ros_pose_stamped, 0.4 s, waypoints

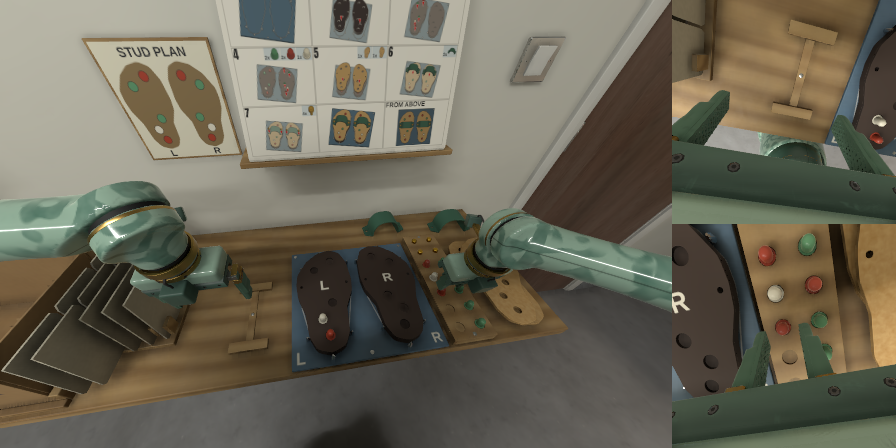R 461 -261 62, 25 4 -97, 15 -99 0, 32. L 386 222 138, 14 1 -99, 15 -99 1, 110. Base. Head 0 43. Camera 176 0 508, 74 0 -68, 0 -100 0
right_pose: {position: {x: 0.4611, y: -0.2613, z: 0.0620}, orientation: {x: -0.989, y: -0.074, z: -0.127, w: 0.012}}
right_gripper: {position: 0.0321}
left_pose: {position: {x: 0.3857, y: 0.2216, z: 0.1383}, orientation: {x: 0.995, y: 0.073, z: 0.072, w: 0.000}}
left_gripper: {position: 0.1097}
base: {forward: 0.0000, left: 0.0000, turn_left: 0.000}
head: {pan: 0.000, tilt: 0.743}

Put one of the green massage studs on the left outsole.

right_pose: {position: {x: 0.4707, y: -0.3019, z: 0.0546}, orientation: {x: -0.989, y: -0.074, z: -0.130, w: 0.012}}
left_gripper: {position: 0.1100}
base: {forward: -0.0001, left: -0.0001, turn_left: 0.000}
head: {pan: -0.002, tilt: 0.743}
